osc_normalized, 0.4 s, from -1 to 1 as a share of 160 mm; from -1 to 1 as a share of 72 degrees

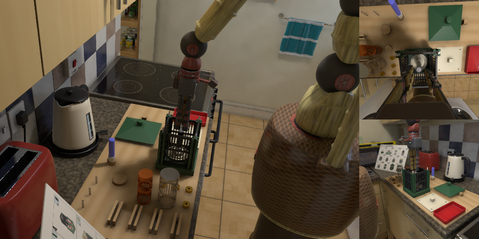R 457 145 1100, 1 0 -100, 27 -96 0, 34. Camera 115 1074 1738, 30 -79 -54, -90 -42 11

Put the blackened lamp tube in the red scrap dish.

[0.009, -0.002, -0.172, 0.000, 0.000, 0.000, 0.49]
